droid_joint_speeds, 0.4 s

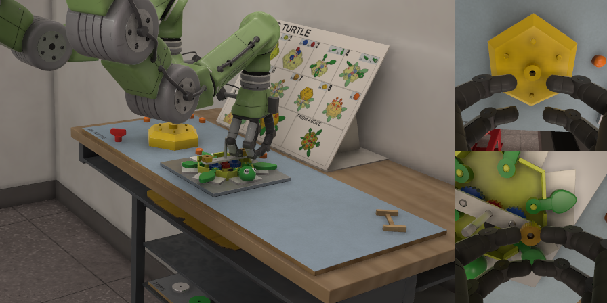R joints -23 19 16 73 128 137 125, 526 -13 41, 0 0 -100, 90 43 0, 15, tips 18 -16 131, 18 16 131, -18 8 128, -18 -7 128. L joints 5 -20 66 63 128 138 -145, 469 232 70, 0 -1 -100, 4 -100 1, 27, tips 19 21 131, 18 -21 131, -18 -20 130, -18 20 130. Torso joints 728. Base. Camera -344 -1142 522, 55 77 -31, 82 -57 5

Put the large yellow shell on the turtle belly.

[-0.02, 0.04, 0.10, -0.20, 0.07, -0.10, -1.31, 0.84, 0.000, -0.014, 0.003, 0.000, 0.018, 0.005, 0.000, 0.008, 0.002, 0.000, -0.008, 0.003, 0.00, 0.00, 0.00, 0.00, 0.00, 0.00, 0.00, 0.79, 0.000, 0.000, 0.000, 0.000, 0.000, 0.000, 0.000, 0.000, 0.000, 0.000, 0.000, 0.000, 0.000, 0.000, 0.000, 0.000]
